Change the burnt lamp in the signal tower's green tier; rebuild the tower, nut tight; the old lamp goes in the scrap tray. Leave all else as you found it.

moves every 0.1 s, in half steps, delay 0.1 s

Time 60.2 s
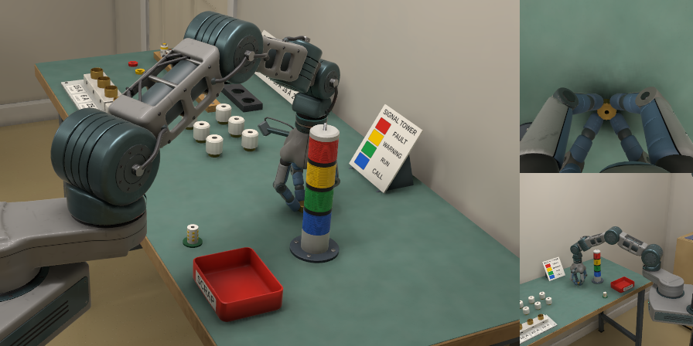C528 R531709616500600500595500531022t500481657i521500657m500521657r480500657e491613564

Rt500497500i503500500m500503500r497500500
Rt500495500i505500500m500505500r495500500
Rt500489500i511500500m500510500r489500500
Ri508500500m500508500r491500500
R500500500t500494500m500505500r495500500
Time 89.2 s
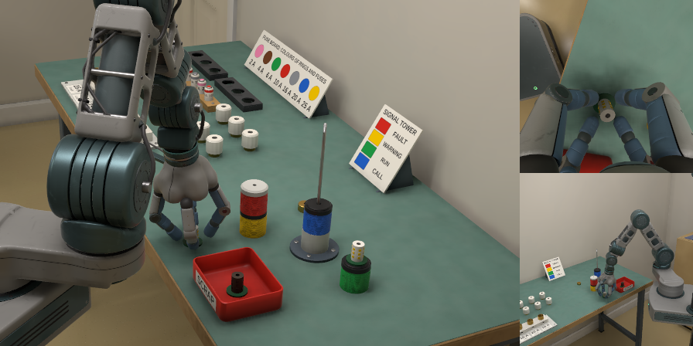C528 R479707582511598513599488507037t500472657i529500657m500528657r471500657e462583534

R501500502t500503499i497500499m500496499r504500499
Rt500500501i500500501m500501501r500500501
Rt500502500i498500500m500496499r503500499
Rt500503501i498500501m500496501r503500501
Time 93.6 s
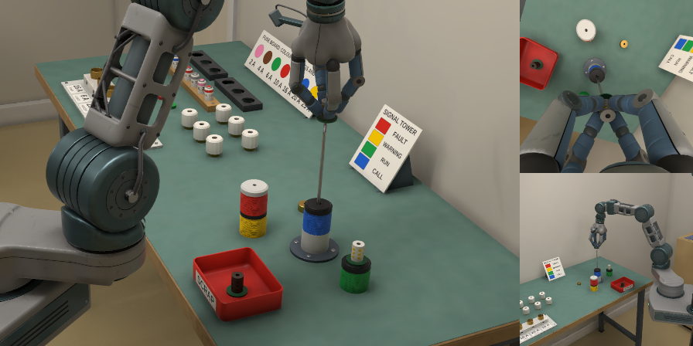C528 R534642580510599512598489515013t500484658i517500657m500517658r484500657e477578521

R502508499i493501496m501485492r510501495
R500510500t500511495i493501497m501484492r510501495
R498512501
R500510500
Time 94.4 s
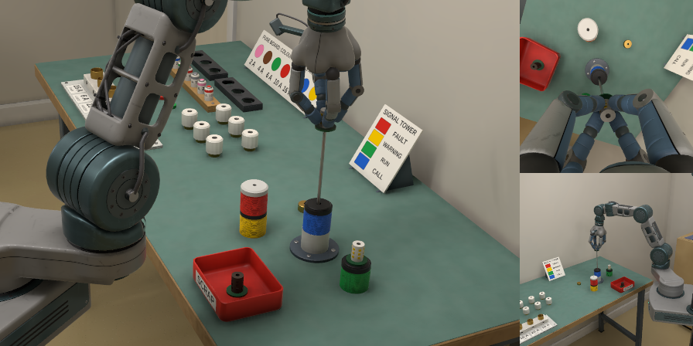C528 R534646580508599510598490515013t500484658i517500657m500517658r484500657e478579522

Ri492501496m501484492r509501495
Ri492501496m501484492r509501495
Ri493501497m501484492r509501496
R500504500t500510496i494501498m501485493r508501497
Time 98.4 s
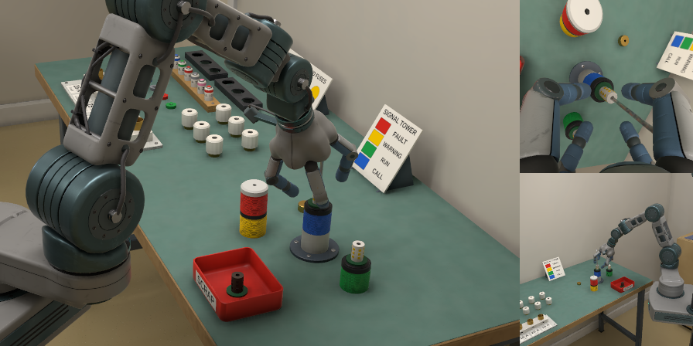C528 R532675570530588537594466506066t500458658i542500658m500542658r458500657e471577504

R520522405502520499500
R533532411500522500500
R536534423500520500500
R531528441500516500500
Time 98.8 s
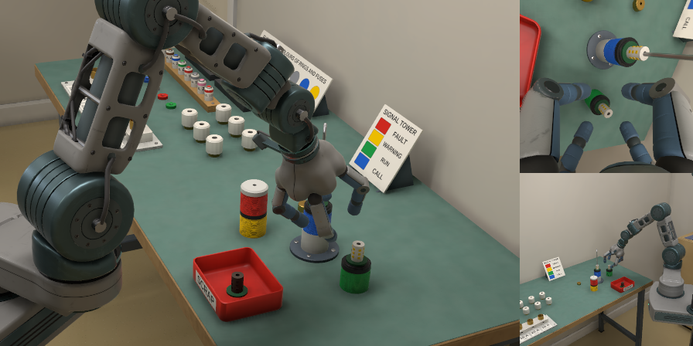C528 R538681551535588533594466491066t500458658i542500658m500542658r458500657e471576497

R522520460500512500500
R513512482
R505504494
hold
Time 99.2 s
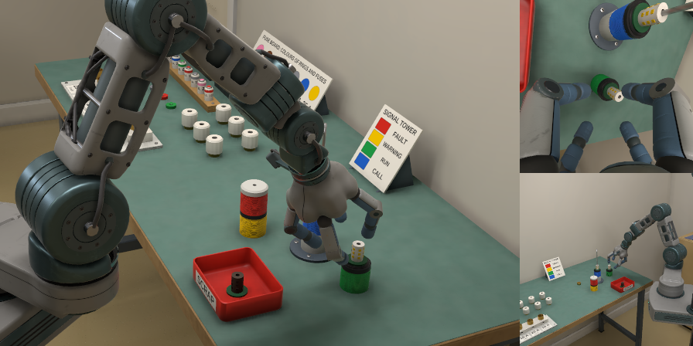C528 R541684546537588531593466486066t500458658i542500658m500542658r458500657e473577496

hold
R500500500
R503504503500502500500
R510510507
R520522519
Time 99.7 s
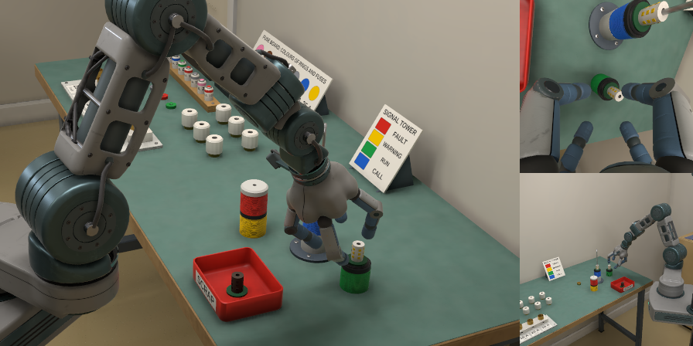C528 R541684546537588531593466486066t500458658i542500658m500542658r458500657e473578496

R531536528
R534546530e545536533
R530548525
R518546513
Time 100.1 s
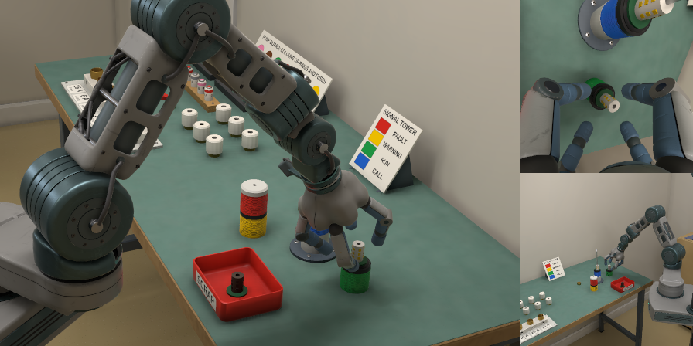C528 R547691551537588531593466486066t500458658i542500658m500542658r458500657e481583502

R509546508
R501542502
R498534499
R498520499
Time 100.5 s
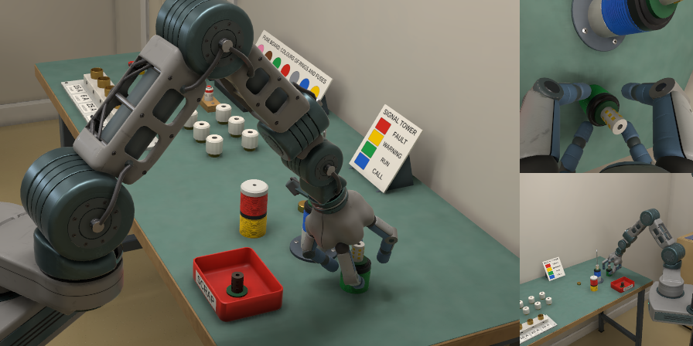C528 R550701553537588531593466486066t500458658i542500658m500542658r458500657e487588507

R500508500
hold
hold
Rt500505500i495500500m500495500r505500500
hold
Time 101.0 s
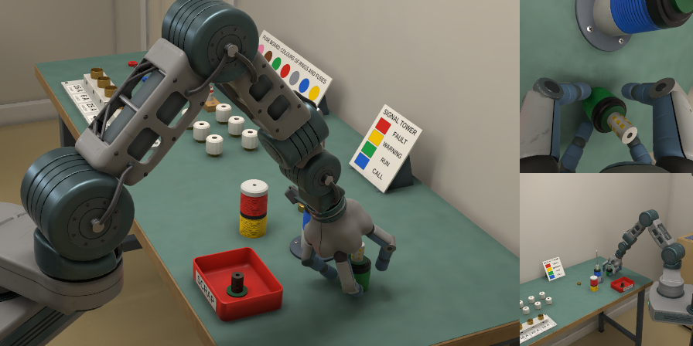C528 R549704553537588531593466486066t500458658i542500658m500542658r458500657e489590508

Rt500505500i495500500m500495500
Rt500505500i495500500m500495500r505500500
Rt500505500i495500500m500495500r505500500
Rt500506500i495500500m500495500
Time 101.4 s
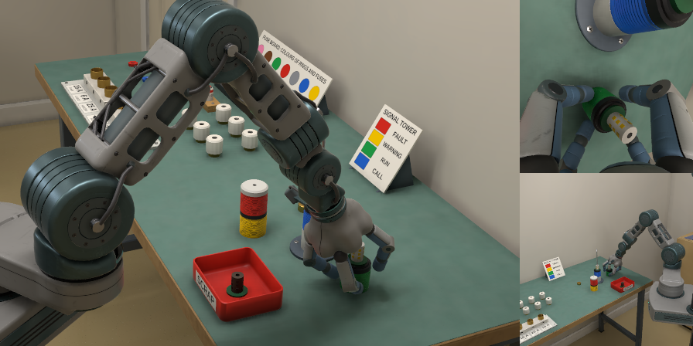C528 R549704553537588531593466486052t500465658i536500658m500536658r464500657e489590508

Rt500501500i498500500m500499500r499500500
R501498502t500503498i495500498m500495498r505500498
R500490500t500506497i490500496m500490496r510500496
R500476500t500509496i487500495m500486495r514500495
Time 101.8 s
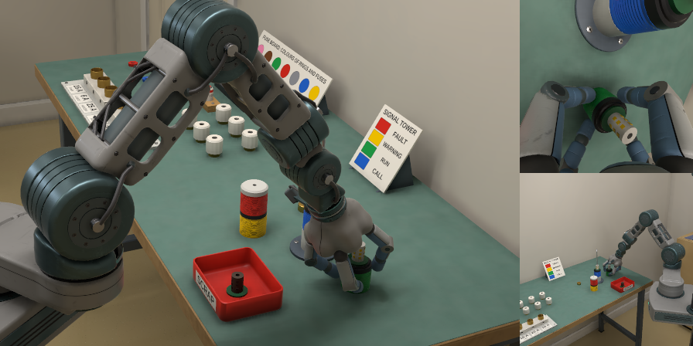C528 R550703553537588531593466486049t500466657i533500657m500535658r465500657e489590508

R498454501t500508497m500488496
R499432502i489500496r512500496
R499412502m500488496
R499400502
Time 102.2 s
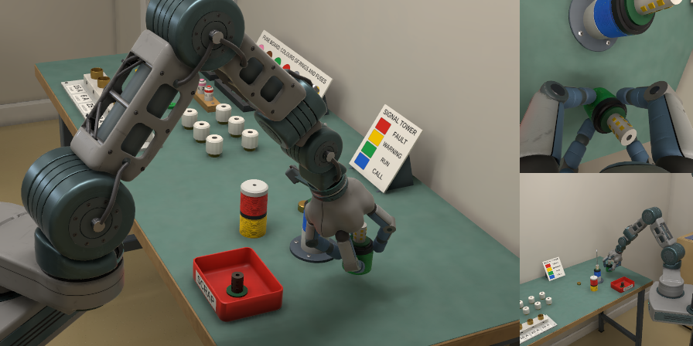C528 R549692553537587531593466486047t500467657i532500657m500534657r466500657e484585505

R497396505
R496394509500498500500
R496394514500496500500
R492396517500496500500e465484479
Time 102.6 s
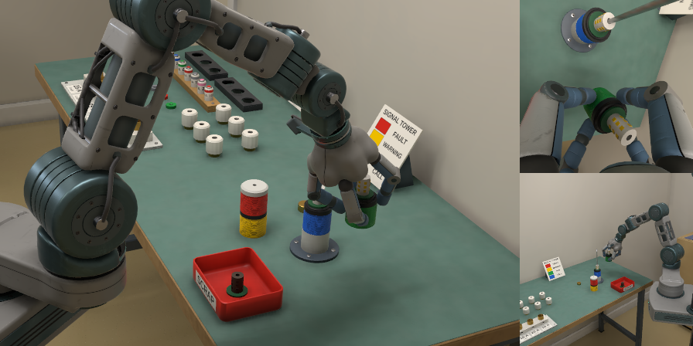C528 R548669555537587532593466486047t500467657i532500657m500534657r466500657e474577499

R488398522500494500500e470488484
R483400528500492500500e477490492
R477412544499490502500
R471426556499486502500
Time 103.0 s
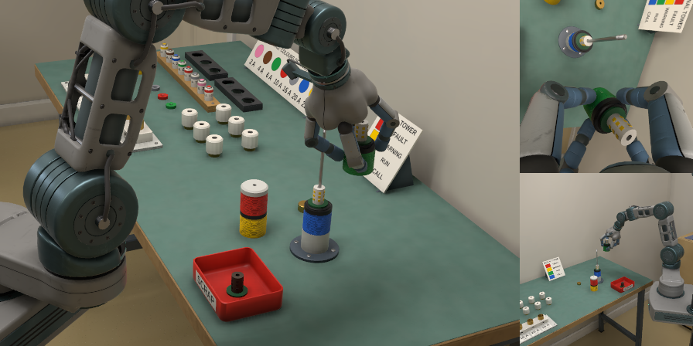C528 R545648560535587533593466491047t500467657i532500657m500534657r466500657e467574496

R465444566498482501500
R462462569498482501500
R463480565498484501500
R470492554500486500500
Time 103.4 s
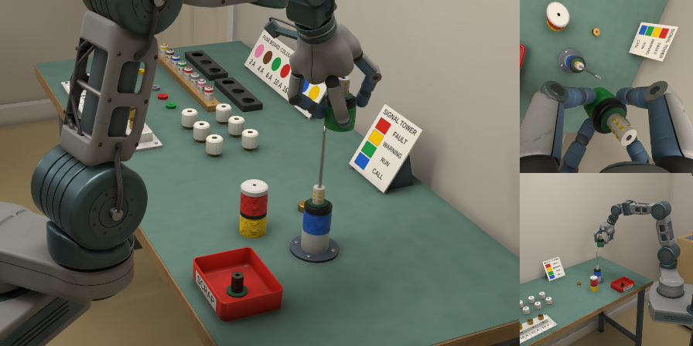C528 R537637575530588536594467504047t500467657i532500657m500534657r466500657e466573502

R483510534500490500500
R492528515
R497540505
R498544501
